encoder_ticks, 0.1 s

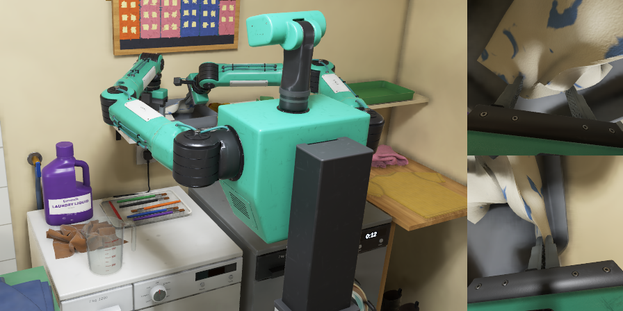R joints 99 22 -98 84 52 -65 -17, 805 -63 391, 77 1 -64, 64 0 77, 3. L joints 92 11 -83 49 86 -96 -7, 778 94 340, 1 1 -100, -70 -71 -1, 73. Torso joints 780. Base. Camera -1011 776 991, 80 -46 -38, -48 -88 5
3175,2297,938,3004,2635,1304,1859,3,3100,2168,1098,2602,3030,952,1970,73,780,0,0,2048

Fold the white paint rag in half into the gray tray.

3175,2297,938,3003,2634,1305,1859,0,3096,2172,1098,2606,3029,954,1971,73,780,0,0,2048
